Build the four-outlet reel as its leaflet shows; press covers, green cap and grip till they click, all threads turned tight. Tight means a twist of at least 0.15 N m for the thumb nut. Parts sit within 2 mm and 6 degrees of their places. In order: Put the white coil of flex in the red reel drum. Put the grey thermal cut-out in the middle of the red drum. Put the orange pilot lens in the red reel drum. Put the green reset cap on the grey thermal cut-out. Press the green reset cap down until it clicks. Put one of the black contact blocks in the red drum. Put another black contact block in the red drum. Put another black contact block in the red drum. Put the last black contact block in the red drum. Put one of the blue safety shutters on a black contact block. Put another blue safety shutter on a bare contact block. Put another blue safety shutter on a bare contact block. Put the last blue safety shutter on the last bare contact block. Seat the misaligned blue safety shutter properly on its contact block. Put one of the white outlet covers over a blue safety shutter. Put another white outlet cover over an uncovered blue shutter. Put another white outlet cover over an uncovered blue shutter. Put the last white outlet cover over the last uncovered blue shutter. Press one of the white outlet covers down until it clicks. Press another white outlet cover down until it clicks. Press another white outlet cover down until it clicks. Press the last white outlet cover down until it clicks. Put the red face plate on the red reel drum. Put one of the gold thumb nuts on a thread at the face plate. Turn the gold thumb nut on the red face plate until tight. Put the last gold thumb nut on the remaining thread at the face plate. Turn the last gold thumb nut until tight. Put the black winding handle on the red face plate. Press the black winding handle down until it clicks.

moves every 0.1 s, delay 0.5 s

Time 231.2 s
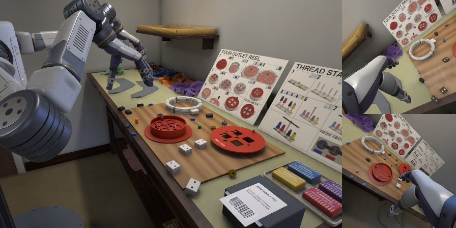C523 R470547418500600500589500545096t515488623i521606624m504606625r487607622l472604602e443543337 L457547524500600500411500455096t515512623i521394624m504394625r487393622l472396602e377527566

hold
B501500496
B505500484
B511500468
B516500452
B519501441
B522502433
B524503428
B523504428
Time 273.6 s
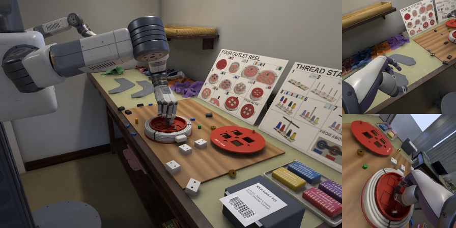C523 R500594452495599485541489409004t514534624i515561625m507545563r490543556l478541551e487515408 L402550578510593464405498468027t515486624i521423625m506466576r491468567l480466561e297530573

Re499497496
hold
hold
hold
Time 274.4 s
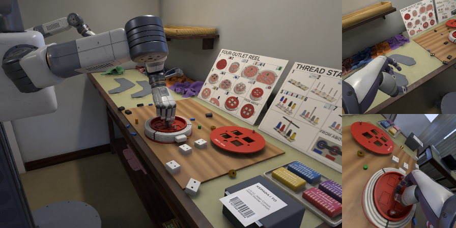C523 R499595451500600500541500409004t514534624i515561625m507545563r490543556l478541551e486514400 L402550578510593464405498468027t515486624i521423625m506466576r491468567l480466561e297530573

Rt500497499i500503499
hold
hold
Rt500499500m500500502r500499502l500499501
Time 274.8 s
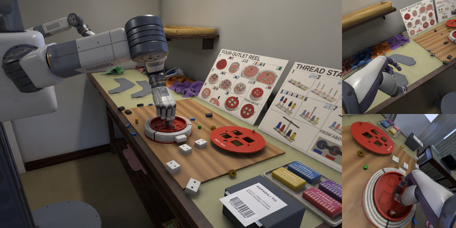C523 R499595451500600500541500409005t515533624i516561625m507545563r490543556l478541551e486514400 L402550578510593464405498468027t515486624i521423625m506466576r491468567l480466561e297530573

Rt500499501i499501501m500499507r500498506l501498505
R500496499m499499508r500499504l500499504
R500488499m499500505r500499503l500500505
R496480501499499500500t501499500m499501503r500498504l500499504
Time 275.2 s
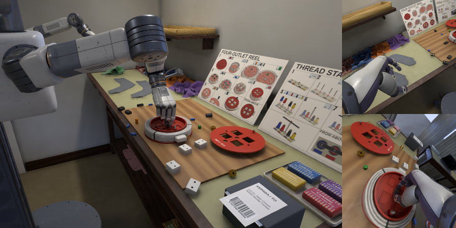C523 R499595451500600500541500409009t514531623i516564625m507545563r490543556l478541551e486514400 L402550578510593464405498468027t515486624i521423625m506466576r491468567l480466561e297530573

R489474505499497501500m500500502l501499504
R476477510498494504500m500500502
R463486516496490506500m500500502r500500502e497487519
R454496519495487508500m500500502e494481532
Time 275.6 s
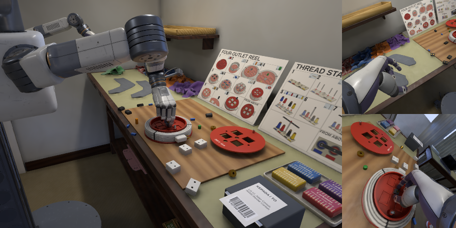C523 R499593451500600500541500409010t514530624i515565626m506544570r490541561l478540555e486513399 L402550578510593464405498468027t515486624i521423625m506466576r491468567l480466561e297530573

R451501521495486508500r500501501e494483537
R453504520496488508500r500501501e493485537
R457509517496489506500m500500501e492488538
R466511513497492505500e492493533
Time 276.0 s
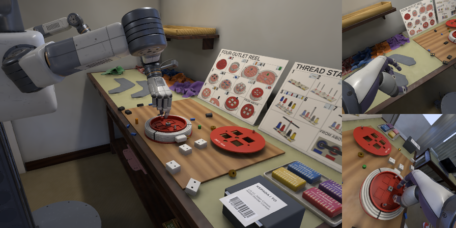C523 R491585454496600497547500412011t515529624i515565626m506544572r490539564l479539559e485509402 L402550577510593464405498468027t515486624i521423625m506466576r491468567l480466561e297530573

R475510511497494504500
R484506507498496503500
hold
R498501501
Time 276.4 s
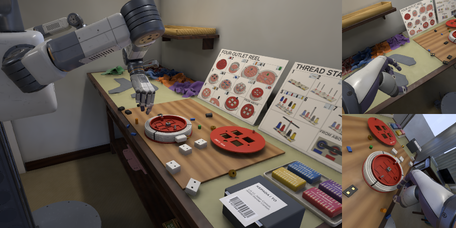C523 R473586461487599489562499421011t515529624i515565626m506544574r490540566l479539559e482503416 L402550578510593464405498468027t515486624i521423625m506466576r491468567l480466561e297530573

hold
hold
R500500500
hold
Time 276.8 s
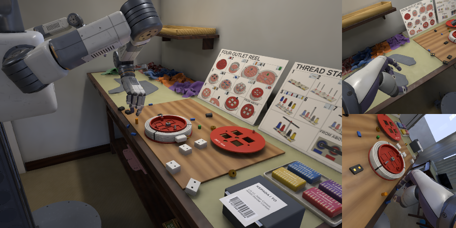C523 R465589464485598485567499426011t515529624i515565626m506544574r490540566l479539559e481503424 L402550578510593464405498468027t515486624i521423625m506466576r491468567l480466561e297530573

hold
R502506505
R503512510
R503516513
R503516511
R502516506
R501515502
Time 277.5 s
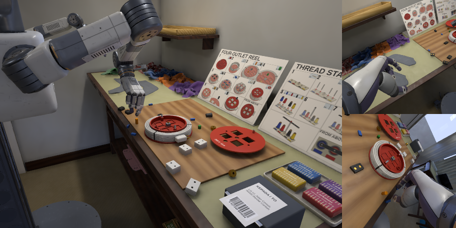C523 R465589464484598486567500425011t515529624i515565626m506544574r490540566l479539559e481503424 L402550578510593464405498468027t515486624i521423625m506466576r491468567l480466561e297530573

R500510500
hold
hold
hold
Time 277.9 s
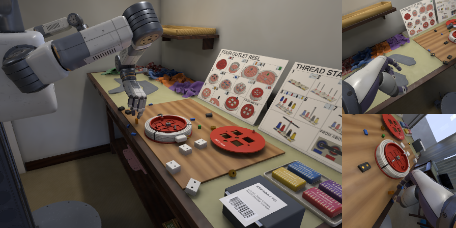C523 R466595469484598486567500425011t515529624i515565626m506544574r490540566l479539559e481508429 L402550578510593464405498468027t515486624i521423625m506466576r491468567l480466561e297530573

R500500500t500504500i501493500
hold
Rt500504500i501493499
Rt500504500i501493499
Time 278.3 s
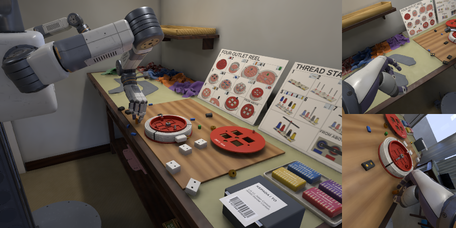C523 R466599469484598486567500425011t515529624i515565626m506544574r490540566l479539559e482509430 L402550578510593464405498468027t515486624i521423625m506466576r491468567l480466561e297530573

Rt500504500i501494500
Rt500501499i500498499
Rt501505498i501495497m500500498r500500498l500500499
Rt501508497i501492496m500500497r500500497l501500497
R500496500i501493498
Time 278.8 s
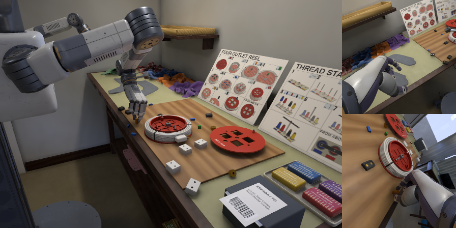C523 R466599469484598486567500425004t515532624i516558626m506544574r490540566l479539559e482509430 L402550578510593464405498468027t515486624i521423625m506466576r491468567l480466561e297530573

R500487500i501493498m500500497r500500497
R501474499m500500497r500500497l501500498
R502462498m500500497l500500498
R509461489501501500500m500500497r500500497l500500498
